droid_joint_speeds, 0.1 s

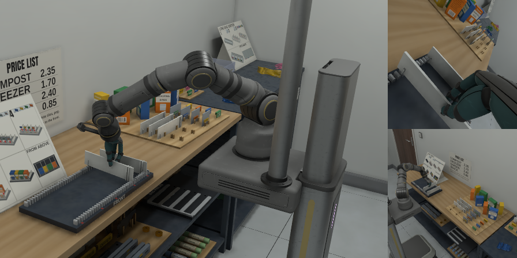R joints -60 55 -34 80 0 65 122, 472 210 78, 4 12 -99, 7 -99 -11, 0, tips 12 31 105, 18 43 105, 2 42 103. Torso joints 579. Base. Camera -358 1363 757, 40 -84 -36, -89 -45 6

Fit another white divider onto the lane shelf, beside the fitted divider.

[-0.05, -0.02, 0.00, 0.09, 0.00, -0.05, 0.03, 0.99, 0.000, 0.000, 0.000, 0.000, 0.000, 0.000, 0.000, 0.000, 0.000, 0.000, 0.000, 0.000, 0.00]
